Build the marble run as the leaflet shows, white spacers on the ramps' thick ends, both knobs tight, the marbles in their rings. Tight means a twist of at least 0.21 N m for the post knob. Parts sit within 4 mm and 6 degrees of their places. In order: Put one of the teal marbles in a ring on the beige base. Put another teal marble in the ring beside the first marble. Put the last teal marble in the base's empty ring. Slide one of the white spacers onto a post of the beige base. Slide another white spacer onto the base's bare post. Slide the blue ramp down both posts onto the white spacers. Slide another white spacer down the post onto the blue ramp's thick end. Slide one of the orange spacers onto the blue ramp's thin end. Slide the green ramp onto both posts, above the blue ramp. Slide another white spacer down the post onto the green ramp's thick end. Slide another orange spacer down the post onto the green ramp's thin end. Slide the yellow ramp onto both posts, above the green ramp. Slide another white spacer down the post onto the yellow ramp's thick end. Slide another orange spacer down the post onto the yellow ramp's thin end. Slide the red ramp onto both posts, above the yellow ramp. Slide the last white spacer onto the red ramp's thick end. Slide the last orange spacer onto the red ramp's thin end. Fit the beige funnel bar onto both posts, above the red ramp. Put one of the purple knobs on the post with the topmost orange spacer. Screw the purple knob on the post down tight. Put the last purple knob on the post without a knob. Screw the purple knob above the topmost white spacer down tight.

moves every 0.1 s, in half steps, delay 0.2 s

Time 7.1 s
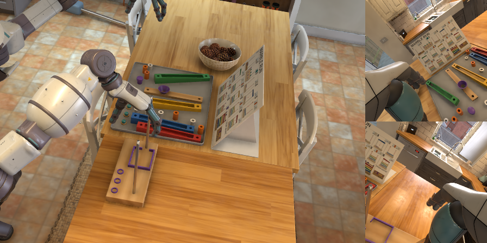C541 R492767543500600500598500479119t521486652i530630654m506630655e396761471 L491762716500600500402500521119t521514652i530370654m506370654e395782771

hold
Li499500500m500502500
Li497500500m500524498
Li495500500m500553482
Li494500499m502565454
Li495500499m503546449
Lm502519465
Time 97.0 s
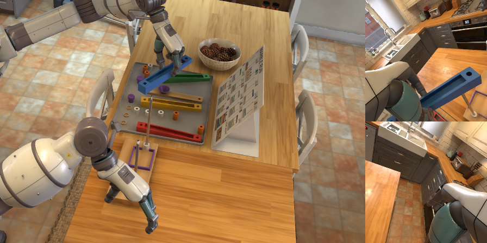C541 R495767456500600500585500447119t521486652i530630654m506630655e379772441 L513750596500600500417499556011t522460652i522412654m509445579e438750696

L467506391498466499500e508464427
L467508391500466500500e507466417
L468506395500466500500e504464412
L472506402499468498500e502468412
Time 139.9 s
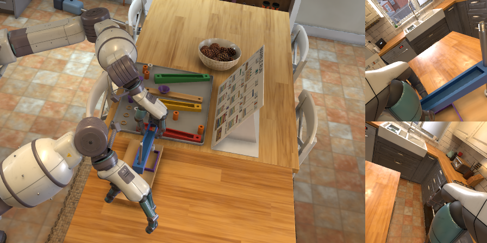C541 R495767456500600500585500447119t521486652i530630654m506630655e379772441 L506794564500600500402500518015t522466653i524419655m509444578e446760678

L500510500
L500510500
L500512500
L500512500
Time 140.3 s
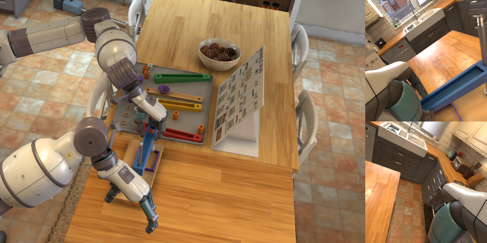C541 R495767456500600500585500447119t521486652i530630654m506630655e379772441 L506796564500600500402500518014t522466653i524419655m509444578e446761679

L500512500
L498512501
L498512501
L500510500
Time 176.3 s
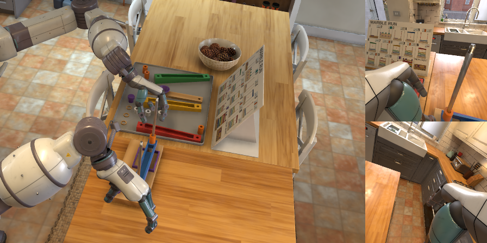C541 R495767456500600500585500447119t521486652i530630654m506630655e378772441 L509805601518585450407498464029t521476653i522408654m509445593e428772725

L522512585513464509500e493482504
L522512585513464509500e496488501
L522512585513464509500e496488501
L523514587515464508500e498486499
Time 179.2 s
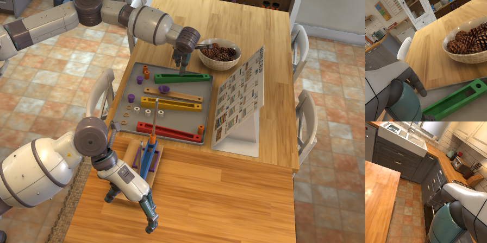C541 R495767456500600500585500447119t521486652i530630654m506630655e379772441 L536819704500600500523500403029t521476653i522408654m509445593e433762713

L495538495
L497530497
L498526499
L498524501
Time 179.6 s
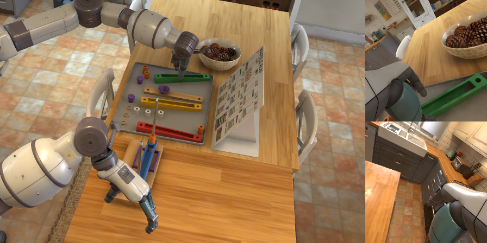C541 R495767456500600500585500447119t521486652i530630654m506630655e379772441 L535826704500600500523500403029t521476653i522408654m509445593e433765714

L500522500
L500520500
L500512500
hold
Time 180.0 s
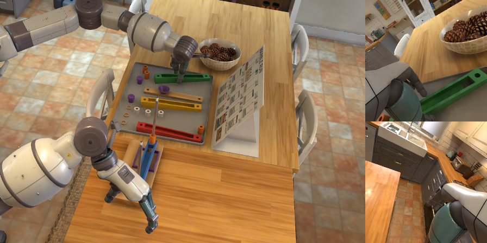C541 R495767456500600500585500447119t521486652i530630654m506630655e379772441 L535830703500600500523500403029t521476653i522408654m509445593e434768715

hold
L500500500t500498500
Lt500495500i500503500
hold
Lt500496500
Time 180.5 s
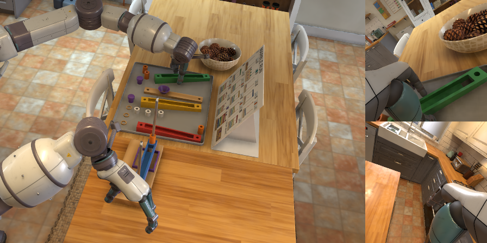C541 R495767456500600500585500447119t521486652i530630654m506630655e379772441 L535831704500600500523500403027t521474653i522409654m509445593e434768715

Lt500497500i500503500
Lt500497500
Lt500497500i500503500
Lt500497500i500503500
Lt500501500i500503501
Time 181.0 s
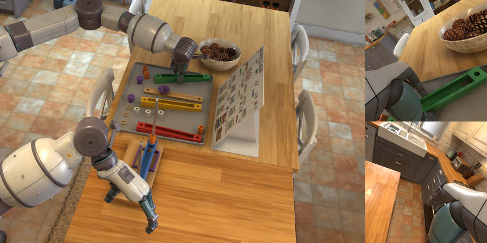C541 R495767456500600500585500447119t521486652i530630654m506630655e379772441 L535831704500600500523500403019t521469653i522413654m509445593e434768715

Li500503501
Li501504500
Li501506500
Lt500493499i501508498m500500499
Lt501484497i502514496m500501496
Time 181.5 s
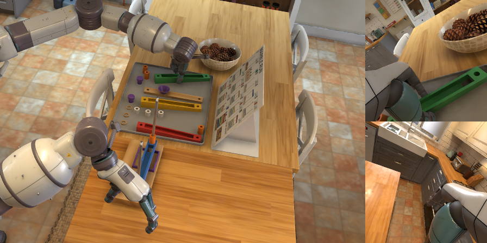C541 R495767456500600500585500447119t521486652i530630654m506630655e379772441 L535831704500600500523500403018t521470653i523417655m509445593e434768715

Lt502478494i503520493
Li503519494m500500496
Lt502478494i503520494m500500496
Lt502479495m500500496
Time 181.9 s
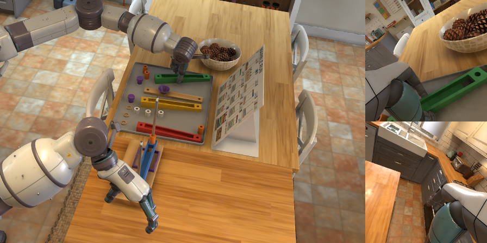C541 R495767456500600500585500447119t521486652i530630654m506630655e379772441 L535831703500600500523500403015t521468653i523420654m509446589e434768715

Lm500500496
L500496500
L500476500m500500496
L500450500e500470492
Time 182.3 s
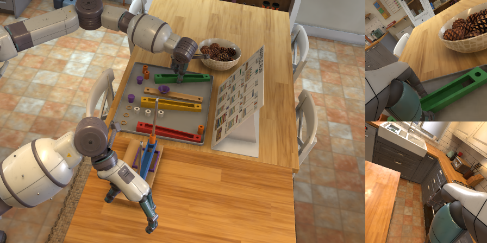C541 R495767456500600500585500447119t521486652i530630654m506630655e379772441 L535831704500600500523500403015t521468653i523419655m509446583e434768715

L500428500500502500500m500499497
L499416498500506500500
L499406498500514500500
L500394500500524500500e483450505
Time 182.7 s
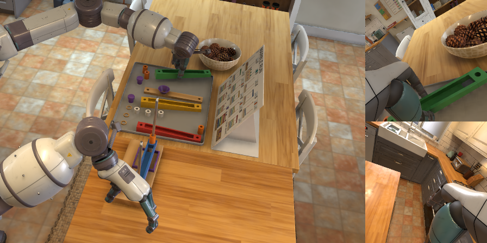C541 R495767456500600500585500447119t521486652i530630654m506630655e378772441 L535821704500600500522500403015t521468653i523419655m509445580e433762714

L501386502500528500500e475444507
L500384500500530500500e473444506
L500384500500530500500e476448503
L500386500500530500500e479452500
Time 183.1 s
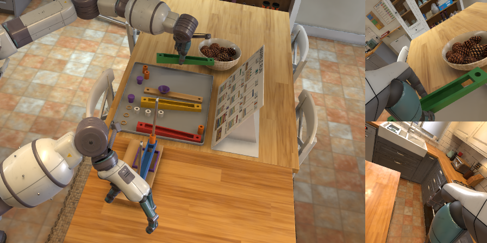C541 R495767456500600500585500447119t521486652i530630654m506630655e379772441 L535799704500600500506500400015t521468653i523419655m509445580e428751715

L500386500500530500500e477452498
L500386500500530500500e478454496
L500384500500530500500e479454492
L499386496499530498500e481456491
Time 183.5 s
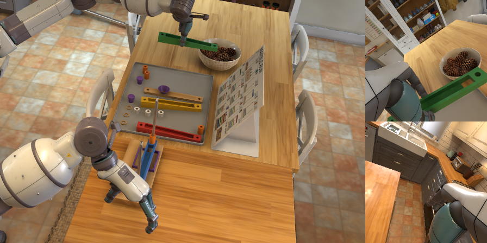C541 R495767456500600500585500447119t521486652i530630654m506630655e379772441 L535775704499600500484500401015t521468653i523419655m509445580e424741715

L496396480501532498500e483460490
L492414459501534498500e487466491
L487450427500532500500e488476493
L482482401500530500500e493484496
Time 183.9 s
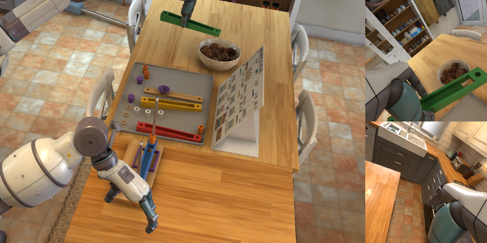C541 R495767456500600500585500447119t521486652i530630654m506630655e379772441 L534751700500600500460500408015t521468653i523419655m509445580e420733712

L480502387500530500500e496494499
L480504387498530501500e499496496
L478502388498530501500e502494491
L478502388498530501500e502492487
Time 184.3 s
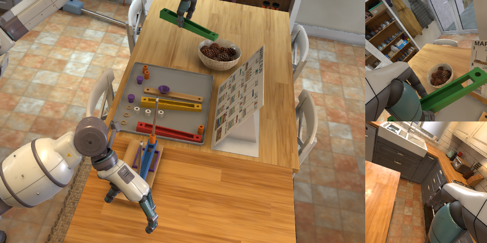C541 R495767456500600500585500447119t521486652i530630654m506630655e379772441 L531749681500600501443501418015t521468653i523419655m509445580e419731712

L478502386498530501500e506496484
L478504388498530501500e508494479
L480506387498530501500e510494476
L480504387498530501500e513494471
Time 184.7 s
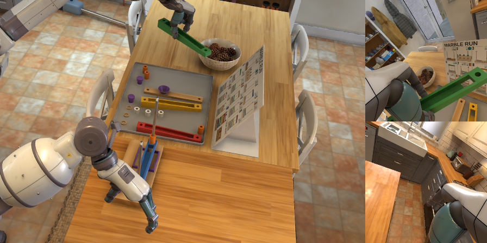C541 R495767456500600500585500447119t521486652i530630654m506630655e379772441 L526750658500600501427500432015t521468653i523419655m509445580e420729708

L478504388498530501500
L478502388498530501500e529518469
L478504388498530501500
L481506389498530501500
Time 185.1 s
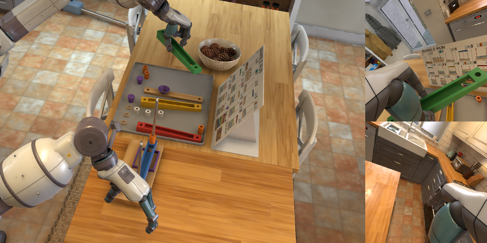C541 R495767456500600500585500447119t521486652i530630654m506630655e379772441 L522751635500600501414500449015t521468653i523419655m509445580e424730702

L480504387498530501500
L478502388498530501500e518498453
L476502388498530501500e517494449
L478502388500530500500e520500446
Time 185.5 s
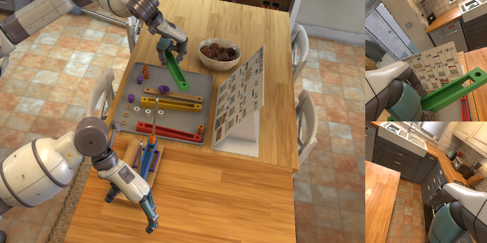C541 R495767456500600500585500447119t521486652i530630654m506630655e379772441 L518752612500600500405500469015t521468653i523419655m509445580e429731693

L478504388500530500500e532522445
L480506387498530501500e533528443
L481506389498530501500e525518441
L479502390498530501500e517506437
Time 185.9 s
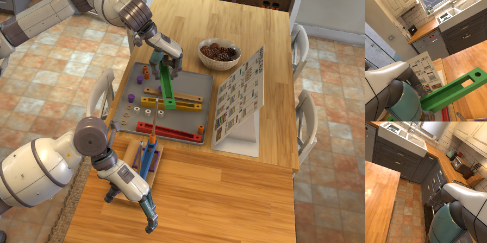C541 R495767456500600500585500447119t521486652i530630654m506630655e378772441 L513752586500600501400500492015t521468653i523419655m509445580e435734681

L478502396498528501500e514506440
L480500408498524499500e511504445
L486502431499518498500e507504459
L493502452500512500500e504502470
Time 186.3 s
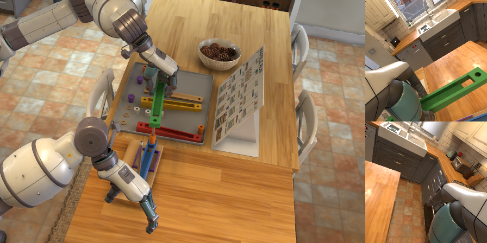C541 R495767456500600500585500447119t521486652i530630654m506630655e379772441 L509753564499600501401499512015t521468653i523419655m509445580e438735668

L497500476498506501500
hold
hold
hold
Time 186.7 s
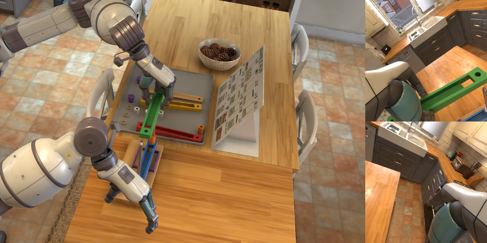C541 R495767456500600500585500447119t521486652i530630654m506630655e379772441 L508753558500600501402499518015t521468653i523419655m509445580e439735664

hold
hold
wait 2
L490512503
L485526504498500501500
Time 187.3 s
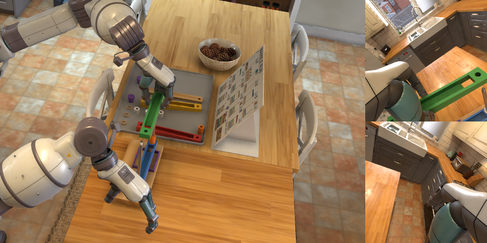C541 R495767456500600500585500447119t521486652i530630654m506630655e379772441 L508753558500600500402500518015t521468653i523419655m509445580e439735664

L487532504
L493526504
L496522501
L498522501
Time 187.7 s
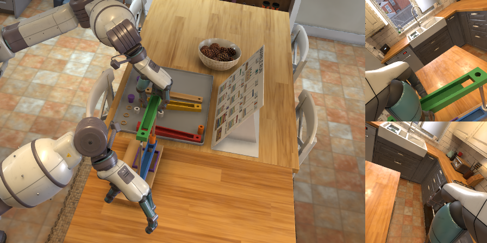C541 R495767456500600500585500447119t521486652i530630654m506630655e379772441 L505758558500600499402500518015t521468653i523419655m509445580e440738668

L499520498
L500520500
L500518500
L501518502e500502506
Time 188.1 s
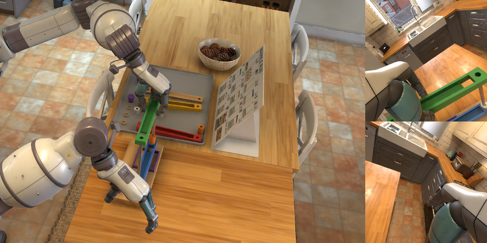C541 R495767456500600500585500447119t521486652i530630654m506630655e378772441 L505763558499600499402500518015t521468653i523419655m509445580e441740669

L500510500
hold
hold
hold
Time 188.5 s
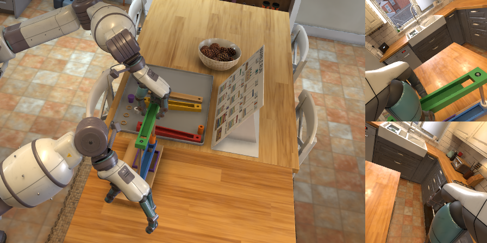C541 R495767456500600500585500447119t521486652i530630654m506630655e379772441 L505766559499600499402500518015t521468653i523419655m509445580e441740669

hold
L500502500
L500506500
L500510500
L500512500
L500512500
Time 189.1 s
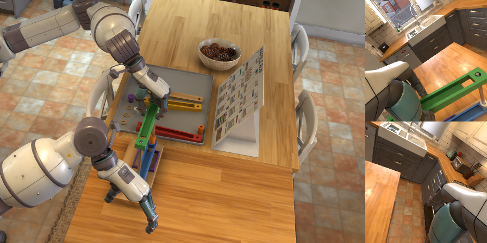C541 R495767456500600500585500447119t521486652i530630654m506630655e379772441 L505767558499600499402499518015t521468653i523419655m509445580e441741669

L500512500
L500510500
L500512500
L500512500
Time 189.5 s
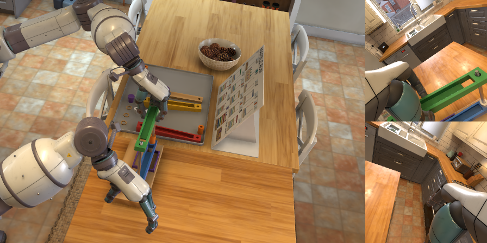C541 R495767456500600500585500447119t521486652i530630654m506630655e379772441 L505769558499600499402500518015t521468653i523419655m509445580e441742670

L498512501
L498512501
L500512500
L500512500
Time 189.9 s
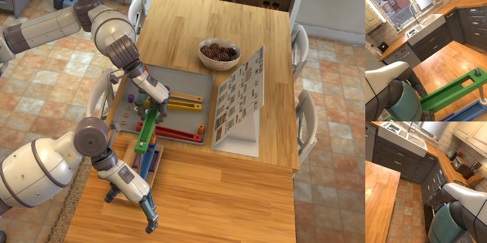C541 R495767456500600500585500447119t521486652i530630654m506630655e379772441 L505772559499600499402500518015t521468653i523419655m509445580e442743671

L500510500
L500510500
L500510500
L500512500
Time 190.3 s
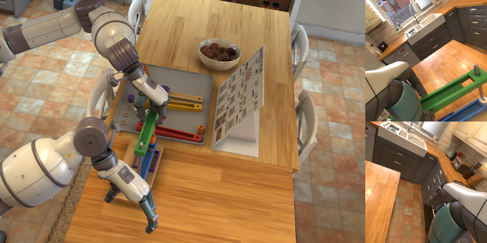C541 R495767456500600500585500447119t521486652i530630654m506630655e379772441 L505774559499600499402499518015t521468653i523419655m509445580e442745671

L500512500
L500512500e499500504
L500512500
L498512501
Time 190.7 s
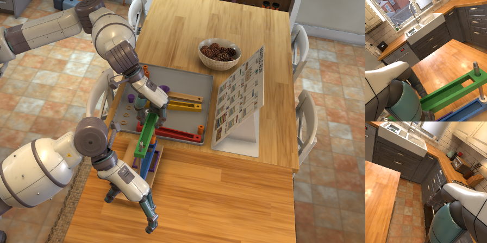C541 R495767456500600500585500447119t521486652i530630654m506630655e379772441 L505777558499600499402500518015t521468653i523419655m509445580e443746672

L500512500
L500512500
L500512500
L500510500
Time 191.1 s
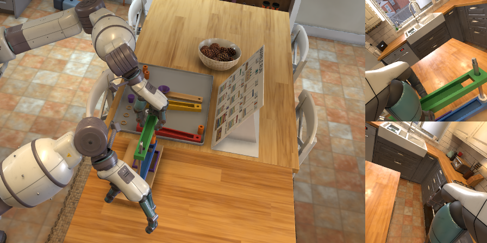C541 R495767456500600500585500447119t521486652i530630654m506630655e379772441 L505779558499600499402500518015t521467653i523419655m509445580e443747672

L500510500
L500510500
L500512500
L500512500
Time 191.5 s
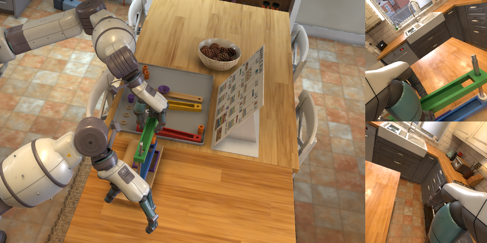C541 R495767456500600500585500447119t521486652i530630654m506630655e379772441 L505782558499600499402499518015t521467653i523419655m509445580e444748672

L498512501
L498510501
L500510500
L500512500
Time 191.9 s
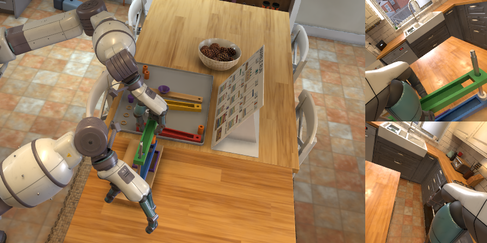C541 R495767456500600500585500447119t521486652i530630654m506630655e379772441 L505784558499600499402500518015t521467653i523419655m509445580e444749673

L500512500
L500512500
L500512500e499498502
L500512500
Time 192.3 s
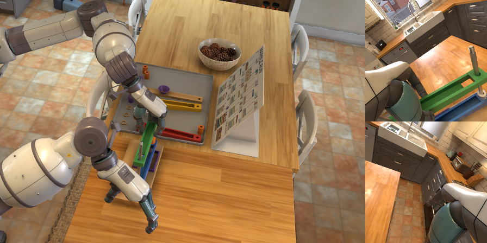C541 R495767456500600500585500447119t521486652i530630654m506630655e379772441 L505787558499600499402500518015t521467653i523419655m509445580e444751673

L498510501
L498512501t503479494i503520494m500499499
L500512500
L500512500
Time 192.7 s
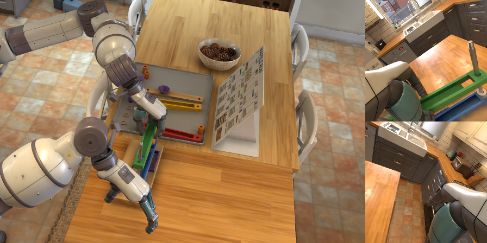C541 R495767456500600500585500447119t521486652i530630654m506630655e379772441 L505789558499600499402500518015t521467653i523419655m509445580e444751674

L500510500
L500510500
L500512500
L500512500
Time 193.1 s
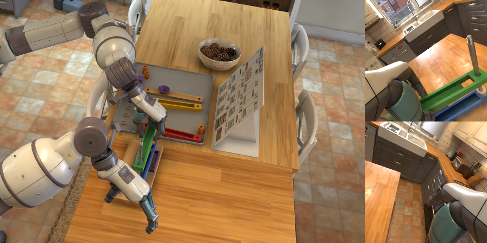C541 R495767456500600500585500447119t521486652i530630654m506630655e379772441 L505792559499600499402499518016t521467653i523419655m509444579e445752674

L500512500
L500510500
L500512500
L500512500
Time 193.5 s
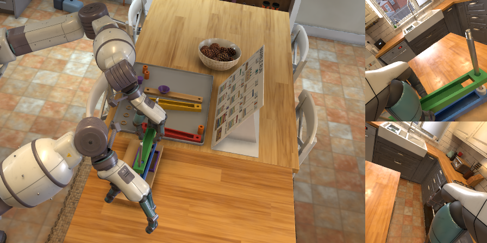C541 R495767456500600500585500447119t521486652i530630654m506630655e379772441 L505794559499600499402500518016t521467653i523419655m509444579e445754674

L498512501
L498510501
L500512500
L500512500
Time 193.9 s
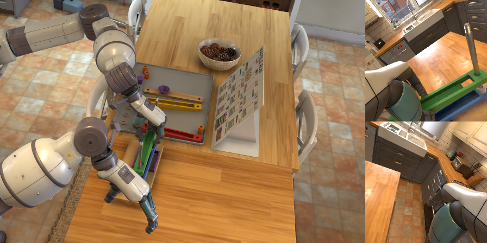C541 R495767456500600500585500447119t521486652i530630654m506630655e379772441 L505797559499600499402500518016t521467653i523419655m509444579e446755675

L500512500
L500510500
L500512500e500500500
L500512500e500500500
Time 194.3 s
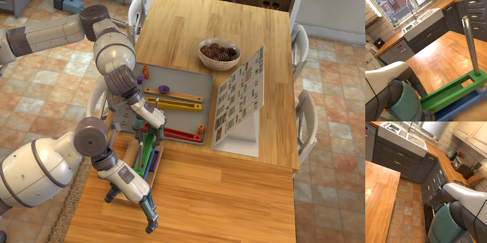C541 R495767456500600500585500447119t521486652i530630654m506630655e379772441 L505799558499600499402500518016t521467653i523419655m509444579e446756675

L500512500e500500500
L500510500
L500510500
L500510500
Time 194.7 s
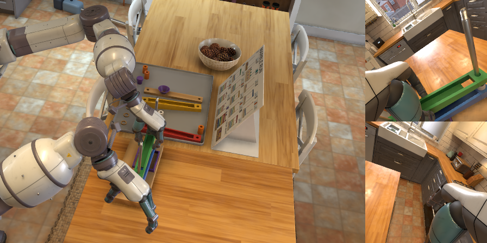C541 R495767456500600500585500447119t521486652i530630654m506630655e379772441 L505802558499600500402499518016t521467653i523419655m509444579e446757675

L498512501
L498512501
L500512500
L500510500
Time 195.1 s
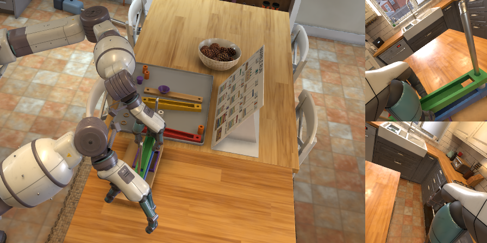C541 R495767456500600500585500447119t521486652i530630654m506630655e379772441 L505804559500600499402500518015t521467653i523419655m509444579e446758675

L500506500
hold
hold
Li503519495
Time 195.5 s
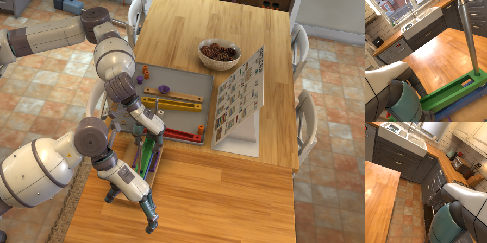C541 R495767456500600500585500447119t521486652i530630654m506630655e379772441 L505806558499600499402500518015t521467653i523419655m509444579e447759675

L500500500t501490498i501509498
Lt500501500i500501500
L500484500i500500499
L500460500
